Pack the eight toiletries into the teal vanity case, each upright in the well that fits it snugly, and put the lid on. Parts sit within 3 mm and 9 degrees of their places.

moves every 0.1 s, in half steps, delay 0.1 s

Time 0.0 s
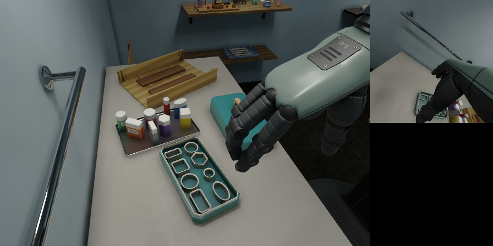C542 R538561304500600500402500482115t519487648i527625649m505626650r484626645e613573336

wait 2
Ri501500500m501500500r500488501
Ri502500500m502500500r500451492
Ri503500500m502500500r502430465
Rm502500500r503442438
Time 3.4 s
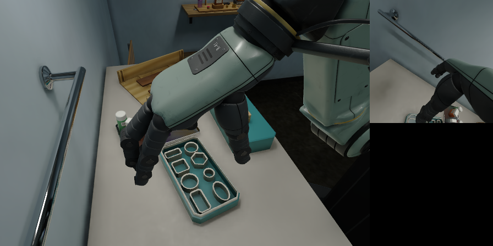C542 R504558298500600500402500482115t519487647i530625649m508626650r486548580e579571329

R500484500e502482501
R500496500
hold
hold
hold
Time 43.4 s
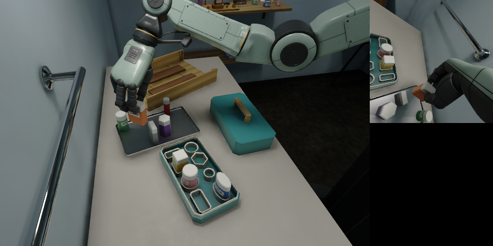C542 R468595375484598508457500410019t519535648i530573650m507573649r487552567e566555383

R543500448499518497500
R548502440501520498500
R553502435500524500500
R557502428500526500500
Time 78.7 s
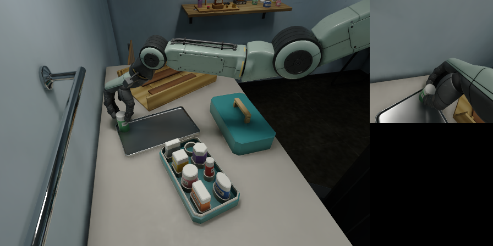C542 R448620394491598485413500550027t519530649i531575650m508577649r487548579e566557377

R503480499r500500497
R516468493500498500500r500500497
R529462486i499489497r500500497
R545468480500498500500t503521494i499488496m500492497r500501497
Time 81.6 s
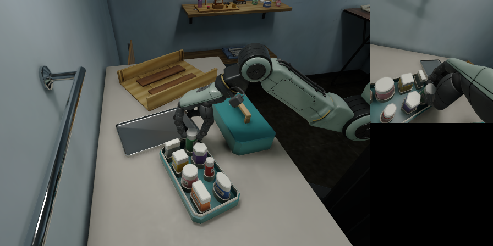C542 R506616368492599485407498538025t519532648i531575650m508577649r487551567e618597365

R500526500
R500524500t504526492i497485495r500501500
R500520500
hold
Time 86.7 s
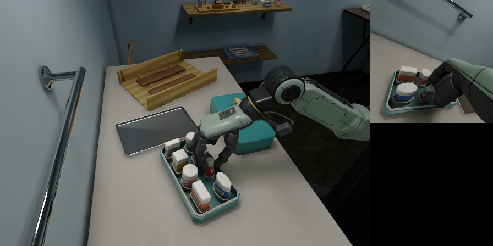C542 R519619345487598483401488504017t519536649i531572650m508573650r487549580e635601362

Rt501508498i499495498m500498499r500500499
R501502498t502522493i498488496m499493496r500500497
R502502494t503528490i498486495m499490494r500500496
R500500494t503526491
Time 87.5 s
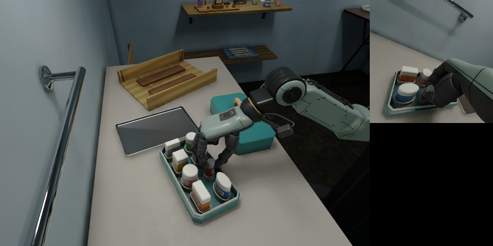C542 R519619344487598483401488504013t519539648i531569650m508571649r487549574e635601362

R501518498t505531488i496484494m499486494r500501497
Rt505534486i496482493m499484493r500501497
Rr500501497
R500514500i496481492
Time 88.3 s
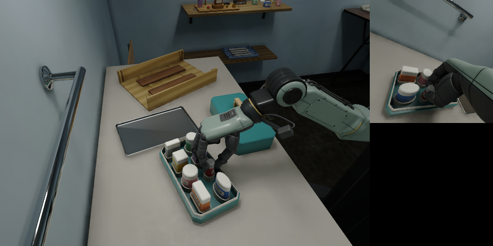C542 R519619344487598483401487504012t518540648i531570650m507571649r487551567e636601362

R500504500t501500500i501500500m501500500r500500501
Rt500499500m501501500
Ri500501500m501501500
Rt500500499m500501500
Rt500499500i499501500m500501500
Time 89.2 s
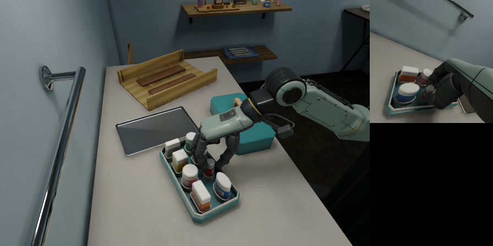C542 R519619344487598483401488504023t518534648i530575650m508576649r487551568e635601362

R500470500t501501501r500497507
R500476500r500498508
Rm500500501r500500506
Rr500500504
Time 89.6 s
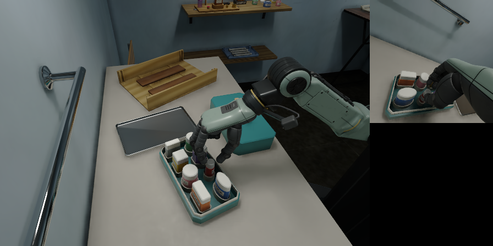C542 R519613344487598483401488504024t519534649i530577650m508577649r487548575e633601362

R500500500
Rr500500502
R499498502t500498500i500502500m500502500r500500501
R502490505t500495500i500505500m500506500
R506482511500498500500t500494500i500507500m500507500
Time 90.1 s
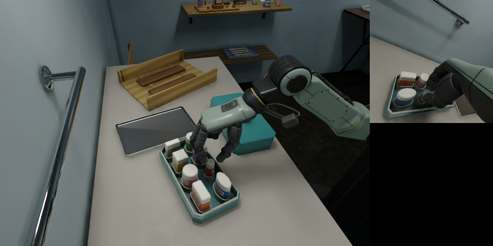C542 R519612344487598483401488504025t519534649i530578650m508578650r487548580e632601362

R518478531503496497500
R528478553506492496500
R540482571506488496500
R546488584507486494500
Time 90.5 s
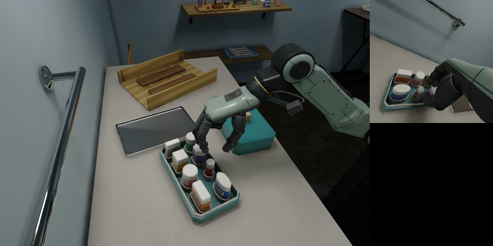C542 R523608351489598485401489500037t519528649i530585650m508585650r487548580e632601363

R549490587509486493500
R549492587509486493500
R549494587509486493500
R550494588509486493500
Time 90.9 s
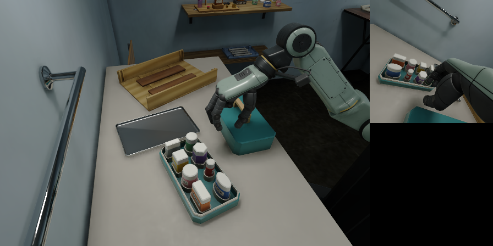C542 R534605370494599490401493489038t519528649i530585650m508585650r487548580e634601367

R549494587509486493500
R547498584510488496500
R541506573509490495500
R531514556507490494500
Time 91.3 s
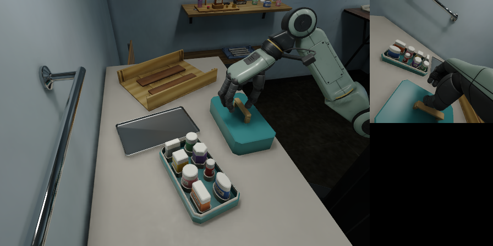C542 R544604388497600496402497480038t519528649i530585650m508585650r487548580e634601371

R517518533
R507520514503498499500
hold
hold
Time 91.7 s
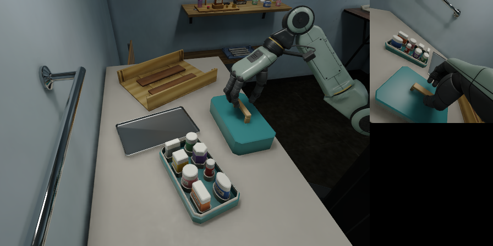C542 R550608398500600499404499474038t519528649i530585650m508585650r487548580e635601373

R500500500
hold
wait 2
R500508500t500505500i500498500m500496500
R500518500t500506500i500496500m500494500
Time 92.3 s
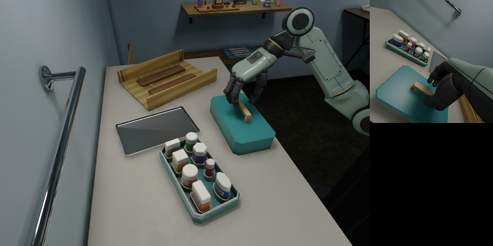C542 R550608398500600500403500474038t519528649i530585650m508585650r487548580e636601372

R500522500t500506500m500494500
R500522500t500505500i500496500m500494500
R500516500t500504500i500496500m500494500
R500510500t500504500i500496500m500494499
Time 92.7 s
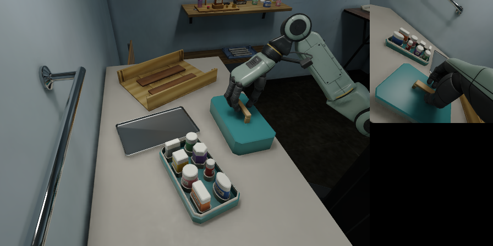C542 R550613398500600500403500474025t519535649i530581650m508578650r487548580e638601371

Rt500504500i500496500m500494499
Rt500504500i500496500m500495500
Rt500499500i500496500m500501500
Rt500499500i500496501
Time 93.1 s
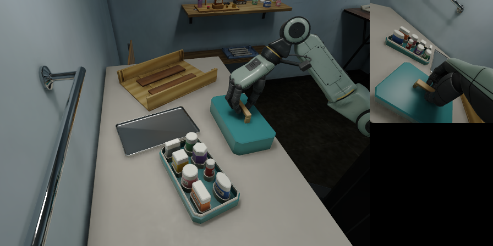C542 R550614398500600500403500474016t519539649i530575650m508572650r487548580e638602371

Ri500496500
Ri500494500
Rt500503499i500498499
R500498500t502516495i499493497m500493497r500500498
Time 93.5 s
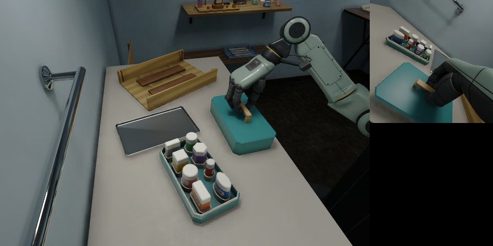C542 R550614398500600500403500474016t519537649i531571650m508573650r487548580e638602371

R500492500t503530489i498487495m499487494r500500496
R498480499t504537484i497481492m499484492
R497460497r500500496
R493442491m499484492r500500497
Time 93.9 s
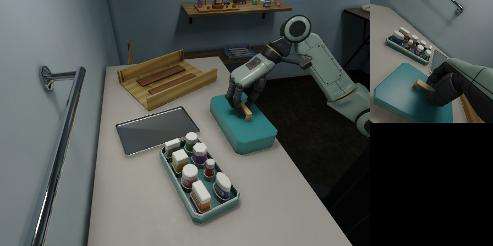C542 R549612398500600500403500474011t519541648i531570650m508572649r487548576e637601371

R482432475500498500500t505534485r500500497
R467430458500494500500r500501497
R455444441501492498500
R445462428501492498500r500501497
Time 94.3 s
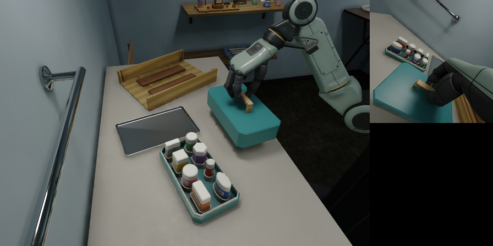C542 R545598393499600500404499472010t519541648i532570650m507572649r487549572e628599375

R441474422500492500500
R442478420497492501500t506534485r500501497
R442480420497492501500
R439482421499492502500
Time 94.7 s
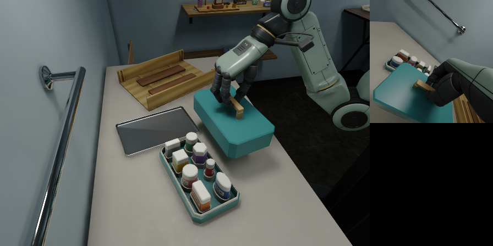C542 R533591376501600500406501466010t519541648i532570650m507572649r487550569e616596373

R440482419499490502500i495481492r500501499
R440484419499492502500
R442486424499492502500
R446492430499492502500
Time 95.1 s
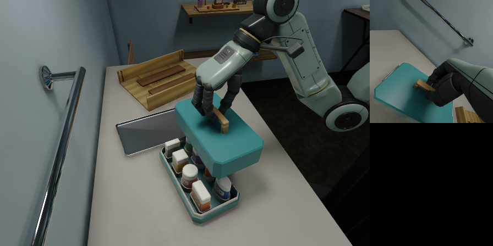C542 R520588358501600501408501460010t519541648i530570650m507571649r487551567e604592368

R457506446499494502500
R472518463499496502500
R486520481
R497518497
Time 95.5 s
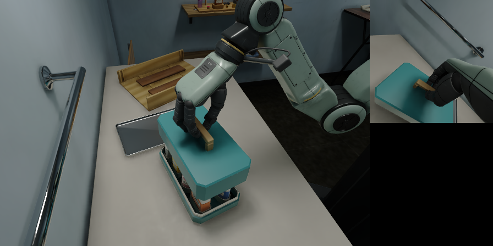C542 R510589345501600501410501456010t519541648i530570650m507571649r487551567e598589363

R501510503
hold
R500500500
hold
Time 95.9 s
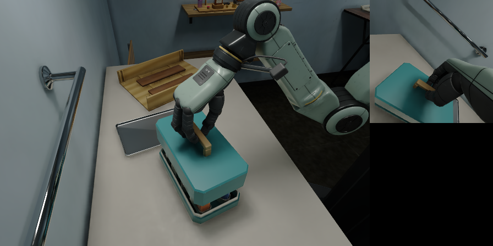C542 R510592345500600500410500456010t519541648i530570650m507571649r487551567e600590363

hold
hold
R502504501496500500500
R502510501493500501500
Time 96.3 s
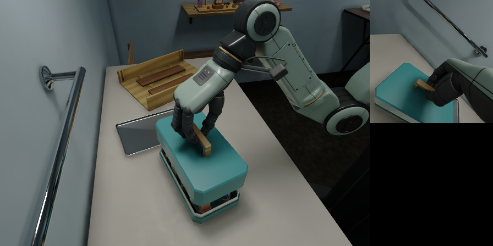C542 R509592344500600500410500456010t519541648i530570650m507571649r487551567e600590363

R502520501
R502528501499500502500
R502534501
R500534500
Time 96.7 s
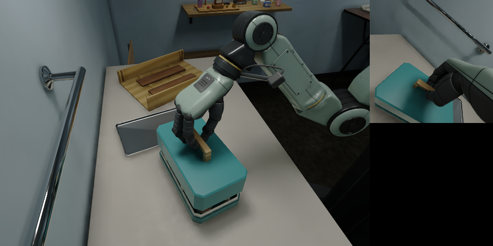C542 R510598344499600497410498456010t519541648i530570650m507571649r487551567e604592363

R500530500
R500528500
R500522500
R500514500
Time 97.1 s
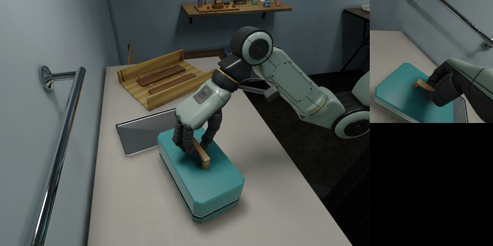C542 R510605345499600497410498456010t519541648i530570650m507571649r487551567e608593363

R500514500
R502516501
R502520501t504534485
R502526501
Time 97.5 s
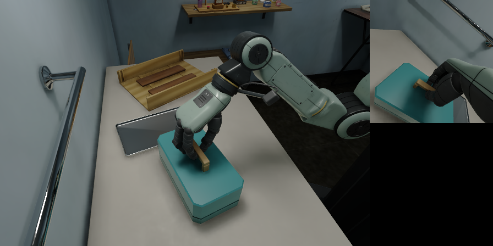C542 R510606344498600497410497456010t519542648i530571650m507571649r487551567e609594363

R502528501
R500524500
R500518500t505535485i498482493
R500516500
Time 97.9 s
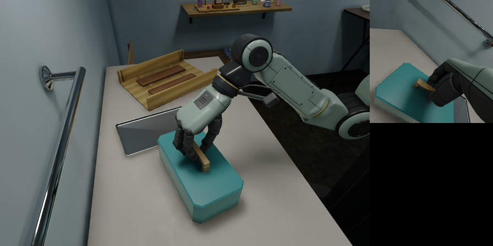C542 R510607344498600497410497456010t519541648i530570650m507571648r487551567e610594363

R500512500
R500510500
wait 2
R500508500t502518494i498491497m500492497
R500504500t500499500i500499500m500499500
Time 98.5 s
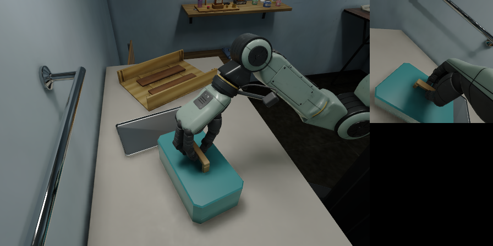C542 R510607344498600497410497456010t519541648i531570650m507571648r487551567e610594363

Ri500501500m500501500
hold
Rt500501500i500501500m500501500
Rt500500499i500501500m500501500
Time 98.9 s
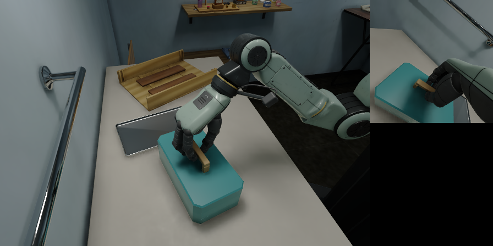C542 R510608344499600497410498456015t519539648i531572650m507573649r487551567e609594363

R500496500t500496500i500505500m500505500r500500501
R500486500t500491500i500510499m500511500r500498506
R500470500t500488501i500512500m500513501
R502458501t500489500i500511500m501512501r500499506
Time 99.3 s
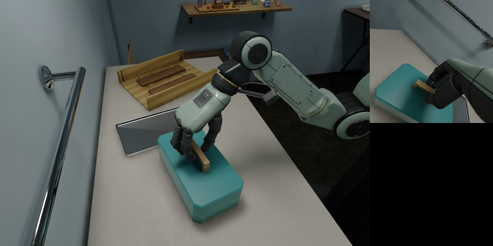C542 R510606344499600497410498456029t519533648i531580650m507581649r487550571e609594363

R500442500t500490500i500510500m501511500r500499506
R503432499t500490500i500510500m500511500r500499506
R511428500t500489500i500510500m500511500
R520428504t500489500i500511500m500511500
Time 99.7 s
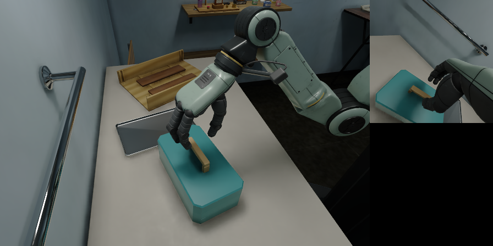C542 R510592344499600497410497456056t519519649i531594650m508596650r487548578e603591363

R526438504t501489500i500511500m500511500
R529452503t501489500i500511500m500510500
R521466502t500489500i500510500m500510500
R513482501t500489500i500510500m500510500
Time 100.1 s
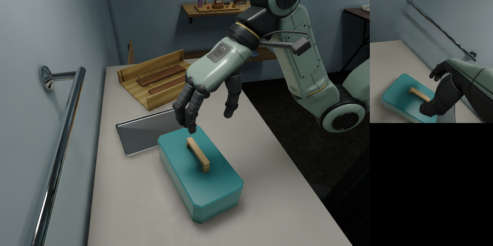C542 R515580345498600497410497456081t520507649i531606650m508608650r487548579e598589364

R506494500t500489500i500510500m500511500
R502498501t500489499i500509500m500511500
Rt500491499
Ri500504500
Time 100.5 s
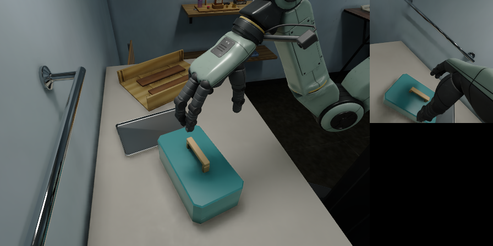C542 R517578346499600497410498456113t519491648i531621650m508624650r487548579e597588364

Ri500504499
hold
hold
hold
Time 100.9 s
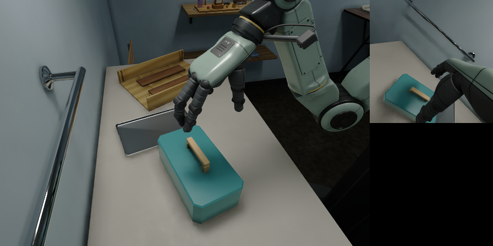C542 R517578346499600497410498456115t519487648i531625649m508625650r487548579e597588364

hold
hold
hold
hold
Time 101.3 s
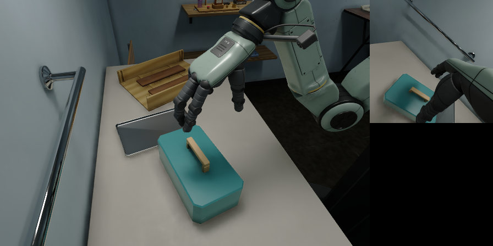C542 R517578346499600497410498456115t519487648i531626649m508625650r487548579e597588364

done
